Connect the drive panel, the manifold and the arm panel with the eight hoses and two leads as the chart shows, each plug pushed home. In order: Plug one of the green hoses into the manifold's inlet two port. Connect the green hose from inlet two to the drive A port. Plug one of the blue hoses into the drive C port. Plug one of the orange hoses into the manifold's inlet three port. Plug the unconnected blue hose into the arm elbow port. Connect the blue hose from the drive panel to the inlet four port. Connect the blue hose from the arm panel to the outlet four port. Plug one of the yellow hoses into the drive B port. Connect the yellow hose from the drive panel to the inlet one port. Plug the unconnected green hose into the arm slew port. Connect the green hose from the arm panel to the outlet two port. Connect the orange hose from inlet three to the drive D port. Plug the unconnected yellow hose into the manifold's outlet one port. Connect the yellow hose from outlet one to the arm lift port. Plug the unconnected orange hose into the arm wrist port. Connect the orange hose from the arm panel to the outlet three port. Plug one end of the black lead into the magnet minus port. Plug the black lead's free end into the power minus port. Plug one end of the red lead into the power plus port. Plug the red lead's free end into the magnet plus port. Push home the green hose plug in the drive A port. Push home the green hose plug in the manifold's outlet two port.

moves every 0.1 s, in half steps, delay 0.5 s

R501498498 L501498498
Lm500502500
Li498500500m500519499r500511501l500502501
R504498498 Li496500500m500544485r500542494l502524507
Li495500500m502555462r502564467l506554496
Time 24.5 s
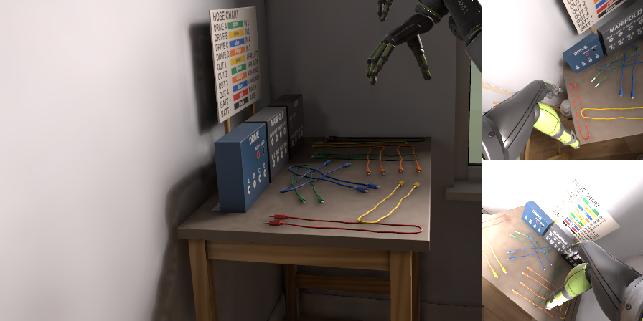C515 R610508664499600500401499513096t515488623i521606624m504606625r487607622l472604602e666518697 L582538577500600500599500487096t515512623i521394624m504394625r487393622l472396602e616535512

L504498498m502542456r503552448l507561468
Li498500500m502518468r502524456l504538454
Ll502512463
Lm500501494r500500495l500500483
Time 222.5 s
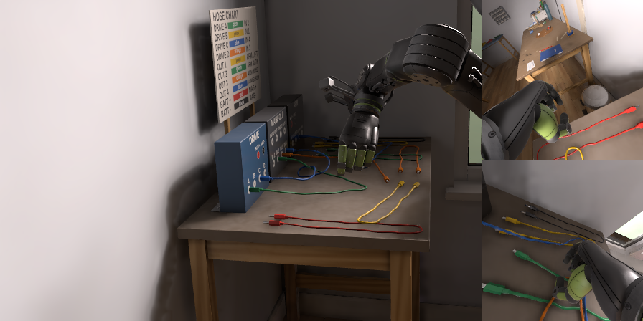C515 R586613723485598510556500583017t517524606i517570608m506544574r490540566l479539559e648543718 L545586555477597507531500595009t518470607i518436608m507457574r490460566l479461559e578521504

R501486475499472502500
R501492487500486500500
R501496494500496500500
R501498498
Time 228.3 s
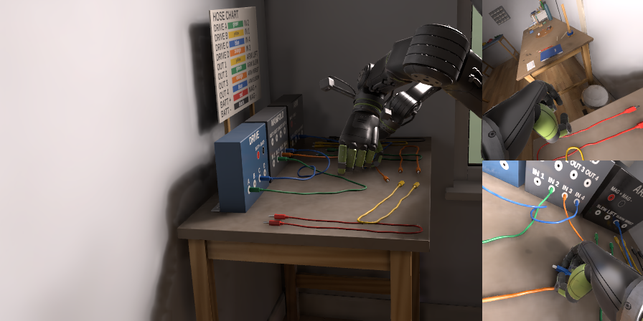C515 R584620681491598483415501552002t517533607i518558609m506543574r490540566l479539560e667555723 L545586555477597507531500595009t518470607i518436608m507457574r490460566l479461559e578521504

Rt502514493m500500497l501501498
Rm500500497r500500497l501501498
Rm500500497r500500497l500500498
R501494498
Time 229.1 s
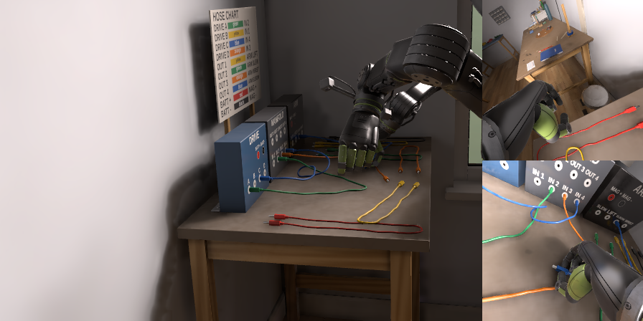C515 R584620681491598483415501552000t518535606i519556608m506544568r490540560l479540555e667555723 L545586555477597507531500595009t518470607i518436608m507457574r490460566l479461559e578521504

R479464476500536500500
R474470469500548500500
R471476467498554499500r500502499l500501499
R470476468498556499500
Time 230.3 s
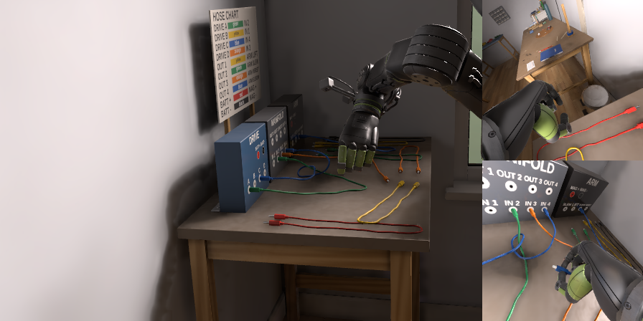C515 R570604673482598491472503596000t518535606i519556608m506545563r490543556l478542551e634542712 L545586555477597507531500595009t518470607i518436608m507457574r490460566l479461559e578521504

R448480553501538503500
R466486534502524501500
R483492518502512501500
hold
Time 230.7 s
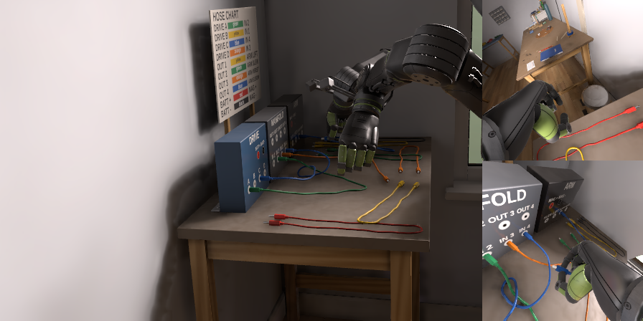C515 R556597687480598498512505599000t518535606i519556608m506545563r490543556l478542551e626539706 L545586555477597507531500595009t518470607i518436608m507457574r490460566l479461559e578521504

hold
R502498501
hold
hold
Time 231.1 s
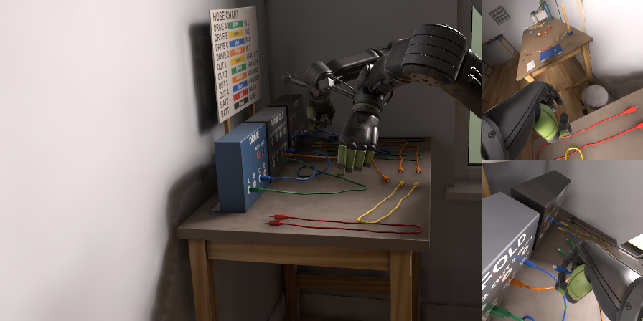C515 R546594696480598502536505593000t518535606i519556608m506545563r490543556l478542551e618540699 L545586555477597507531500595009t518470607i518436608m507457574r490460566l479461559e578521504

hold
R488498505
R473496510
R461496514
R459498515
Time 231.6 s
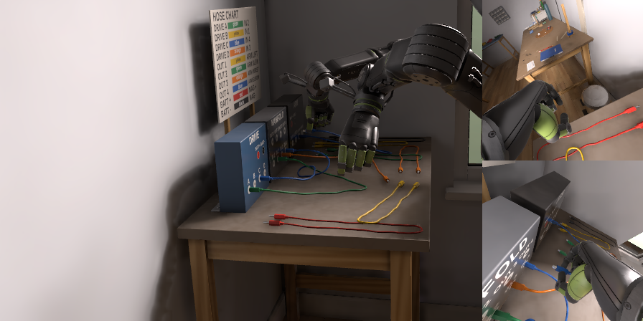C515 R546594697480598502536505593000t518535606i519556608m506545563r490543556l478542551e617540699 L545586555477597508531500595009t518470607i518436608m507457574r490460566l479461559e578521504

R462498513
R471498510
R480498507
R485498505
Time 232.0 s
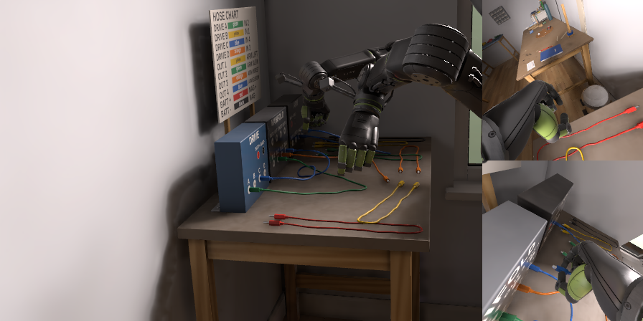C515 R541593698480598502536505593000t518535606i519556608m506545563r490543556l478542551e615541697 L545586555477597507531500595009t518470607i518436608m507457574r490460566l479461559e578521504

R490496506
R492496505
R494498503
R495498501
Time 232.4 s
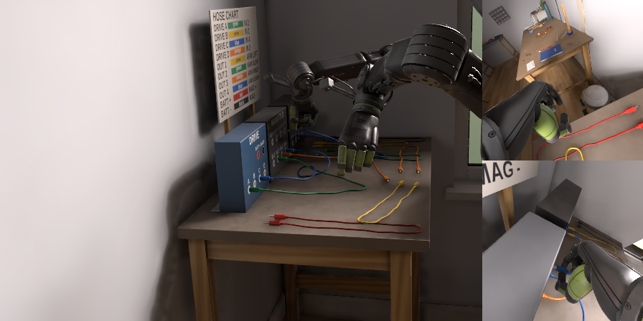C515 R533593701480598502536505593000t518535606i519556608m506545563r490543556l478542551e609543691 L545586555477597507531500595009t518470607i518436608m507457574r490460566l479461559e578521504

hold
hold
hold
R497498501
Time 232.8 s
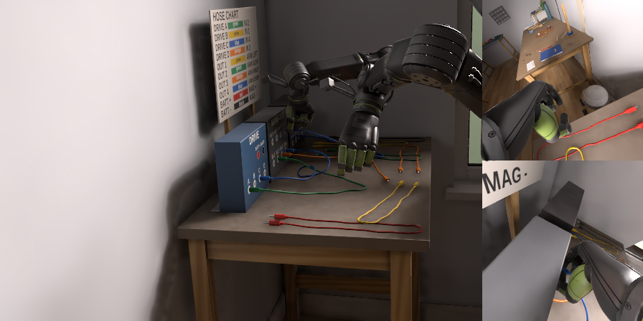C515 R531593702480598502536505593000t517535606i519556608m506545563r490543556l478542551e607543689 L545586555477597508531500595009t518470607i518436608m507457574r490460566l479461559e578521504

R495498501
R492498502
R490498501
R489500503
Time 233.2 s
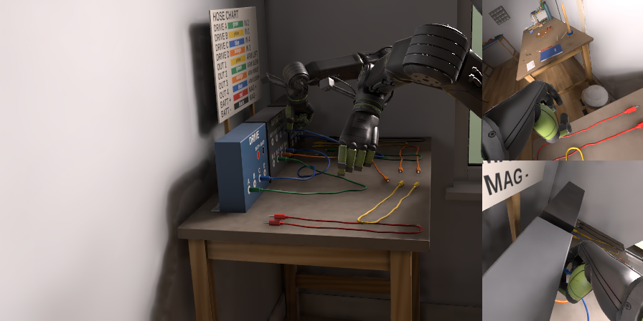C515 R531593702480598502536505593000t517535606i519556608m506545563r490543556l478542551e607544688 L545586555477597508531500595009t518470607i518436608m507457574r490460566l479461559e578521504

R489500503
hold
hold
hold
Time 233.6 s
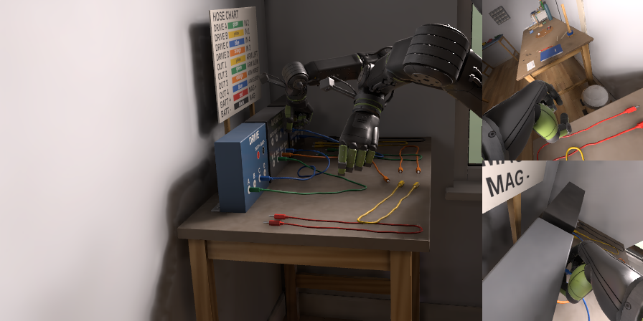C515 R530593702480598502537505593000t516535606i519556608m506545563r490543556l478542551e606544687 L545586555477597508531500595009t518470607i518436608m507457574r490460566l479461559e578521504

hold
hold
R495498501
hold
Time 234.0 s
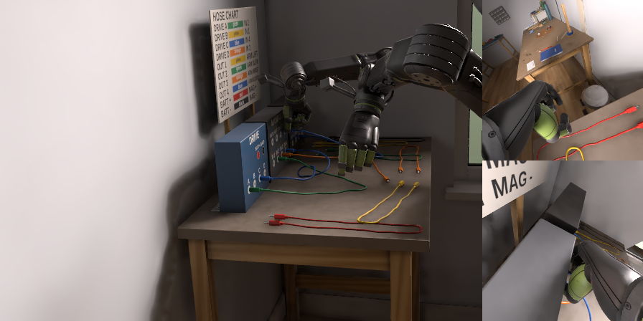C515 R529593703480598502537505593000t516535606i519556608m506545563r490543556l478542551e605544686 L545586555477597508531500595009t518470607i518436608m507457574r490460566l479461559e578521504

hold
R500498500i503485490
R506498497
R506498497
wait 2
R501498498501500503500t502511495i501489493
Rt500504498i500496498
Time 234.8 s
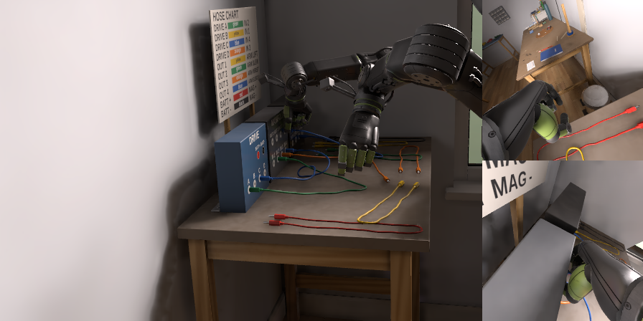C515 R529593703479598503536505593000t516535606i519556608m506545563r490543556l478542551e605544686 L545586555477597508531500595009t518470607i518436608m507457574r490460566l479461559e578521504

R500496500501500503500t500499500i499501500
R498496499t499496501i495503499
R501496498501500498500t500495501i499504499
R503494499499500497500t500494500i498506499m500499505r500498504l500498503
R504488500t500498500i497506500m500498507r500499503l500499503
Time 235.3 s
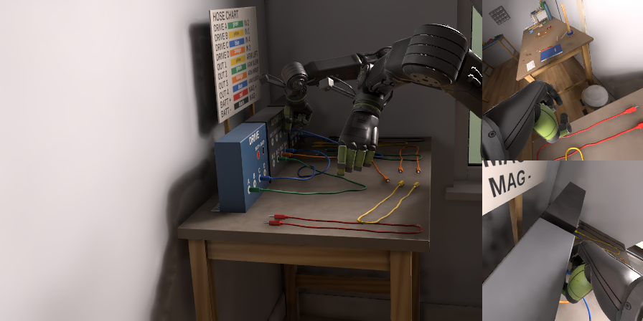C515 R530593702479598503537505593000t518535606i522556608m506545563r490543556l478542551e606544688 L545586555477597507531500595009t518470607i518436608m507457574r490460566l479461559e578521504

R510480499i498503500m500498508r500498507l501498506
R526474495500498500500m500500506r500499504l501499504
R545470487500494500500m500501504r500500504l500500503
R561472483501492503500m500501503r500500502l500500502
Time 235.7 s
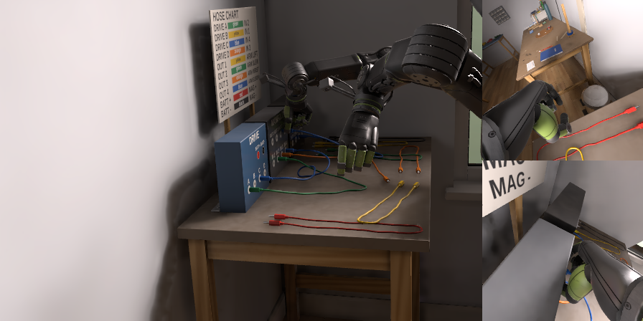C515 R529593702478598503537505593006t517531607i520560608m506545563r490543556l478542551e606544687 L545586555477597507531500595009t518470607i518436608m507457574r490460566l479461559e578521504

R568474480501494503500r500500502
R554482483499496502500r500500502
R531488491r500500502l500500501
R512496495r500499501
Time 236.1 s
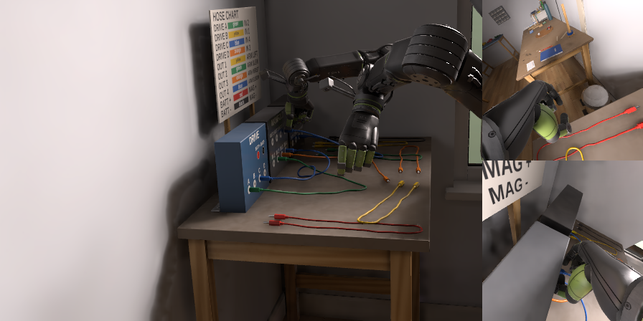C515 R532590702479598503536505593009t517529607i518565608m506542571r490541562l479540556e608541689 L545586555477597508531500595009t518470607i518436608m507457574r490460566l479461559e578521504

R505498499500500500500r500499501
R503498499l501499501
hold
hold
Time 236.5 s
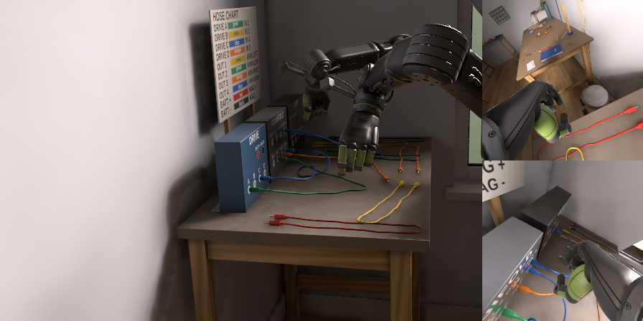C515 R544585698477597502531505595010t517529607i518565608m506543574r490541565l478540558e618536699 L545586555477597508531500595009t518470607i518436608m507457574r490460566l479461559e578521504

hold
R516498496e511484502 L514502508500502500500t500503500i500497500
R535498493503500499500e524474507 L529506522500506500500
R559498491e538474518 L553512540500512500500t500503500
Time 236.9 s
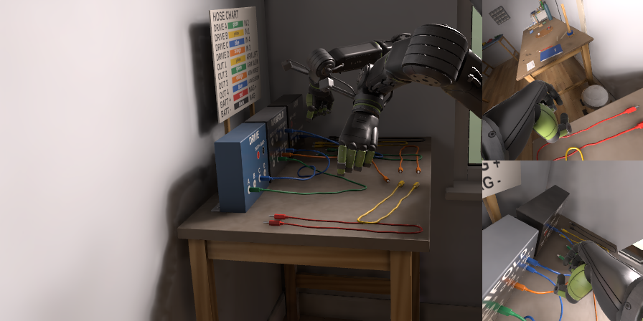C515 R545584697477597502531505595010t517529607i518565608m506543574r490540566l479539560e620536700 L545586555477597507531500595009t518470607i518436608m507457574r490460566l479461559e578521504

R580498487504500500500e550470522 L569518557500514500500
R588500485504500500500e553472524 L580522566500516500500
R586500484505500499500 L583524568501518498500
R565500488 L583526568501520498500
R543498490e524488507 L581526567499520497500
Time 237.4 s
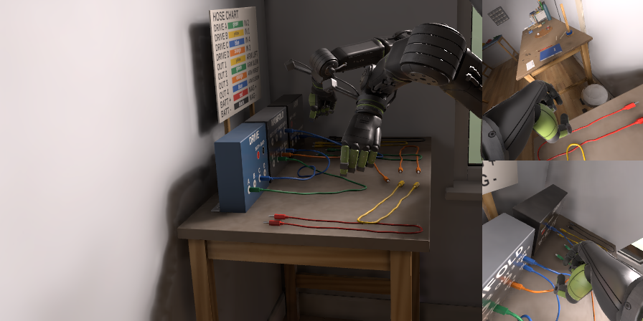C515 R549584696477597503531505595010t517529607i518565608m506543574r490540566l479539560e622533700 L548587557477597508533500594012t517472607i518434608m507457574r490460566l479461559e577520506

R522498494e514486499 L570522562499524497500
Re505494499 L557518557501532498500
L539516551501542498500
L525514545499548497500
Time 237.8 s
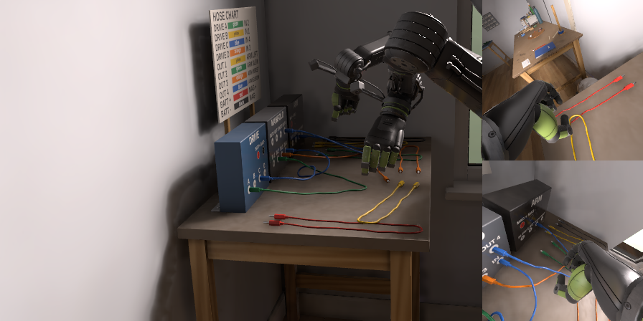C515 R566585693476597506531501595010t517529607i518565608m506543574r490540566l479539560e633528706 L564591570478597511544501590014t518473607i518433608m507457574r490460566l479461559e573515522

L515512541499552497500e498504520
L512512542501554498500e498504511
L513512540501554498500
L515510541500552500500
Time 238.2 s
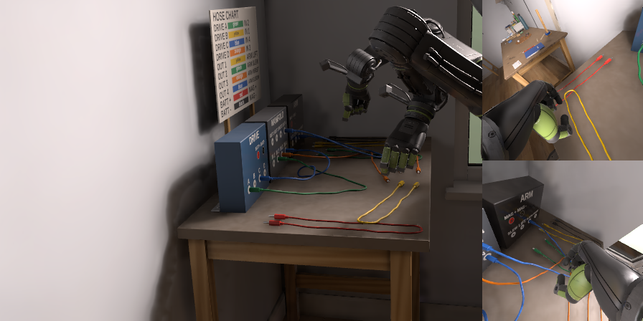C515 R572585693477597507531501595010t517529607i518565608m506543574r490540566l479539560e636526706 L579597585481597514561501580014t518473607i518433608m507457574r490460566l479461559e572514543

L512510542500552500500
L512512542500554500500
L513512540500554500500
L513510540500552500500e491512495
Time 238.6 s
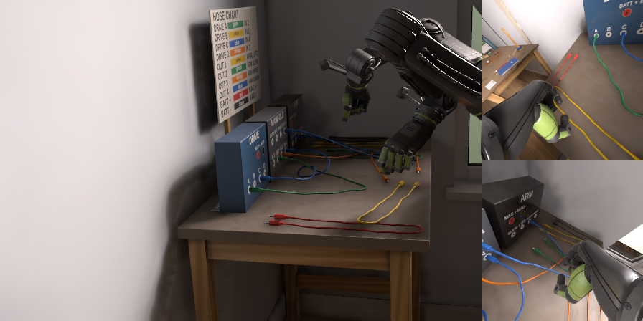C515 R572585693477597507531501595010t517529607i518565608m506543574r490540566l479539560e636526706 L583600595488598519586501551014t518473607i518433608m507457574r490460566l479461559e572515549

L512510542500552500500e491512492
L512510542500552500500e490514489
L513510540500550500500
L513508538500546500500
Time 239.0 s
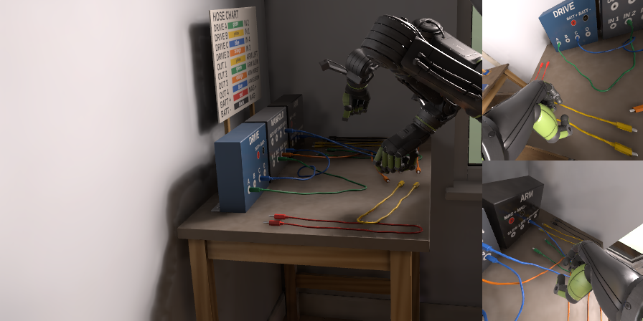C515 R572585693477597507531501595010t517529607i518565608m506543574r490540566l479539560e636526706 L586603605497598521599500513014t518473607i518433608m507457574r490460566l479461559e570518550

L509506528500536500500
L506504517500524500500
L503502506502512501500
hold
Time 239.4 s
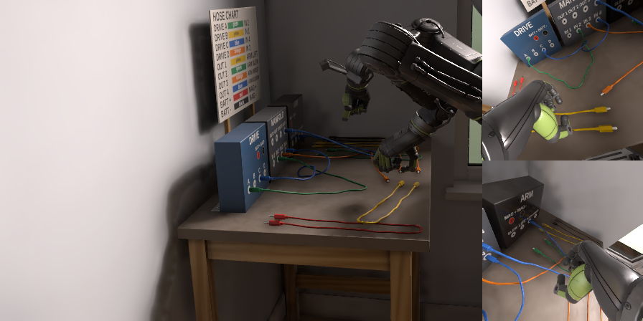C515 R572585693477597507531501595010t517529607i518565608m506543574r490540566l479539560e636526706 L589606614505598519596500474014t518473607i518433608m507457574r490460566l479461559e568521549

hold
hold
hold
hold
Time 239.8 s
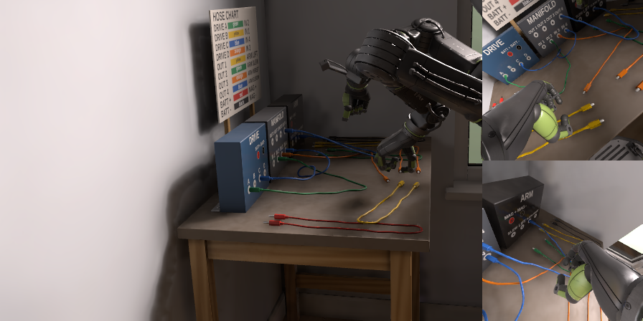C515 R572585693477597507531501595010t517529607i518565608m506543574r490540566l479539560e636526706 L591608621510598516586500448014t518473607i518433608m507457574r490460566l479461559e566524548

hold
hold
L500498496
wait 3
L504514505t500498499i500502499
L508532510t500495498i500505498m500500498r500499498l500499499
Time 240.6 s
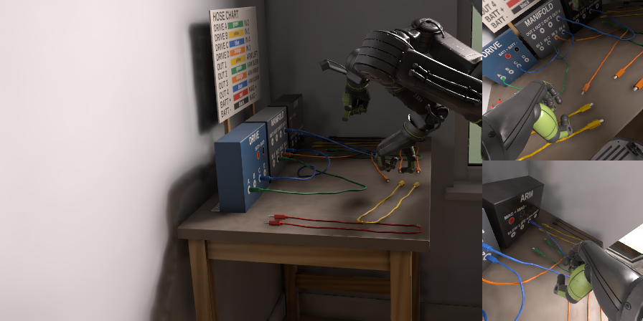C515 R572585693477597507531501595010t517529607i518565608m506543574r490540566l479539560e636526706 L591608621509598516585501447014t518473607i518433608m507457574r490460566l479461559e566524547

L507544511499500497500t500498499i500502499m499500500r500499500l500499500
L507546509t500495499i500504499m500500498r500500498l500499499
L506538506500498500500t500501501i500500501m500500501r500500501l501500501e486546527
L505528503t500498500i500503500m500500499r500500499l501500499e485548514
L508516507t500503501i500498501m500500502r500500501l500501501e490534513
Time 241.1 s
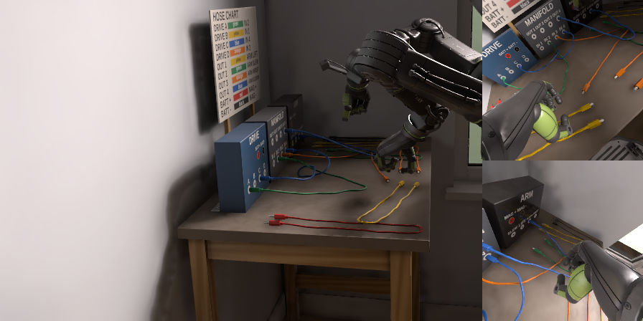C515 R572585692477597507531501595010t517529607i518565608m506543574r490540566l479539560e636526706 L591609621509598516585501447013t518473606i518433608m507457574r490460566l479461559e565525548

L511506513r500500501
L513500517
L515500518t500502501
L511498516
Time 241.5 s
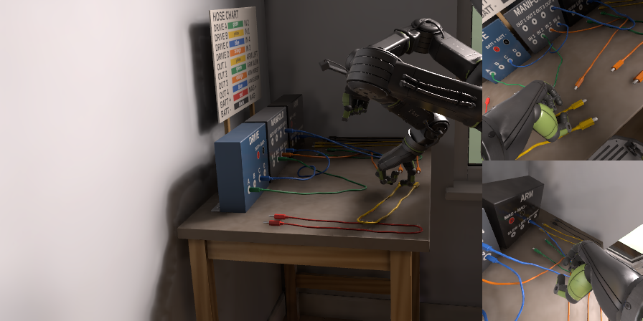C515 R572585693477597507531501595010t517529607i518565608m506543574r490540566l479539560e636526706 L592619624510598516585499447007t518468605i518437607m506457572r490460565l478460559e562534555

L509498512
hold
L503500499t501500500
hold
